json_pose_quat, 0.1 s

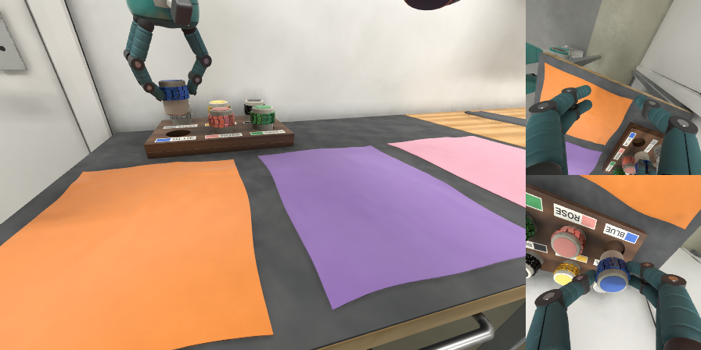R 590 30 907, 28 13 -95, -39 92 1, 40, tips 0 -31 145, 12 25 146, -12 27 147. L 431 208 931, 0 0 -100, 94 33 0, 61, tips 0 40 145, 12 -39 147, -12 -38 147. Base. Head -14 29. Camera 185 -22 945, 85 -22 -48, -25 -97 0
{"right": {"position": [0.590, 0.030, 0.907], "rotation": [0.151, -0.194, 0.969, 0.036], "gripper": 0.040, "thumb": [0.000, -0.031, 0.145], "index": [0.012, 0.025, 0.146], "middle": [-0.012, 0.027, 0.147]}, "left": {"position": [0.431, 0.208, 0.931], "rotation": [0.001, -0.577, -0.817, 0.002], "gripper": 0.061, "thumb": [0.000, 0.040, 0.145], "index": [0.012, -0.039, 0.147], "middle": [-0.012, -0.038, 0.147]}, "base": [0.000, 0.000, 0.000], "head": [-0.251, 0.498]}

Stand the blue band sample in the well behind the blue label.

{"right": {"position": [0.591, 0.037, 0.883], "rotation": [0.154, -0.196, 0.968, 0.036], "gripper": 0.025, "thumb": [0.000, -0.019, 0.142], "index": [0.012, 0.015, 0.144], "middle": [-0.012, 0.016, 0.145]}, "left": {"gripper": 0.062, "thumb": [0.000, 0.041, 0.145], "middle": [-0.012, -0.039, 0.147]}, "head": [-0.253, 0.498]}
